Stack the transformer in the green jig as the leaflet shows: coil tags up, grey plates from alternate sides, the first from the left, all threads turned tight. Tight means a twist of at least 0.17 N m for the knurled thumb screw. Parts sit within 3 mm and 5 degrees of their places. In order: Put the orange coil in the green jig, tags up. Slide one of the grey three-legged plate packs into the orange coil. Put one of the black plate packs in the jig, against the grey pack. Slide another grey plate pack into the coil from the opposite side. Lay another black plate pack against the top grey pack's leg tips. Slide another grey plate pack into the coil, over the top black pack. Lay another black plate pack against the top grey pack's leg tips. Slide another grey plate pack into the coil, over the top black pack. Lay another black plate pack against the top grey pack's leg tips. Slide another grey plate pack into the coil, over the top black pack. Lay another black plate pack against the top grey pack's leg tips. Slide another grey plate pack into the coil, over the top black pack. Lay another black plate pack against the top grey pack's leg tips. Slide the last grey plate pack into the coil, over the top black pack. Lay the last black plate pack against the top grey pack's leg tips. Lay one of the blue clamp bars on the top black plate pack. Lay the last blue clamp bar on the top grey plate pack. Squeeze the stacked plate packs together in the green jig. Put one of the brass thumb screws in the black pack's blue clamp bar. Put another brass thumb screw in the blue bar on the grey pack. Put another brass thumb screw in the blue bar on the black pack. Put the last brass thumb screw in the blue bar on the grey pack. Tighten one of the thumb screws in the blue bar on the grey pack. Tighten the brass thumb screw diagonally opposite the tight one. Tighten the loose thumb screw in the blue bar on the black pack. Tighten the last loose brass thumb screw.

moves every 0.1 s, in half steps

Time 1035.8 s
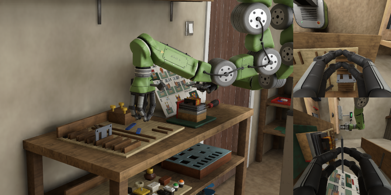C513 R570595736439503421497400498000t519494645i518508646m482508646r482494646e650583722 L501601608500600500441500419000t519507645i518494646m482493646r482506646e573562625

R535562525
R517560507498498501500
R504548495
R497532490
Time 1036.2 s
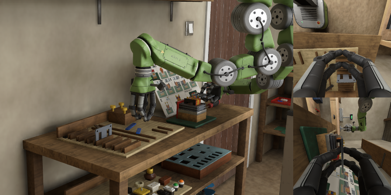C513 R576609740441501420499400499000t519494645i518508646m482508646r482494646e648585726 L502601608500600500441500419000t519507645i518494646m482493646r482506646e573562625

R498514492
hold
hold
hold
